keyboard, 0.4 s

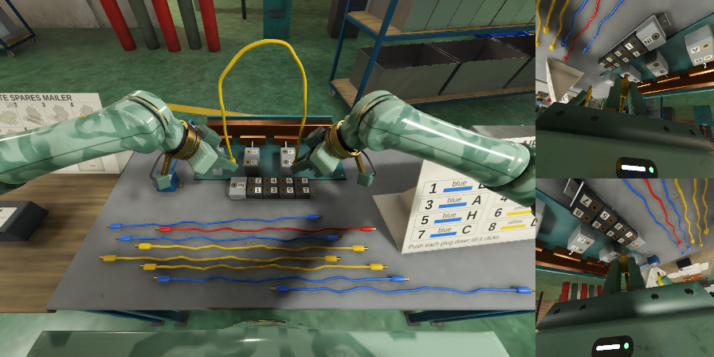R 73 367 332, -50 82 30, -51 0 -86, 14. L -90 359 329, 48 81 34, -58 0 82, 14. Base. Head 0 52. Camera 573, 0 78 62, 100 0 0

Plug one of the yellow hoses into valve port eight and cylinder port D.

R> d3 f5 w3 x14 L> f1 w6 x14
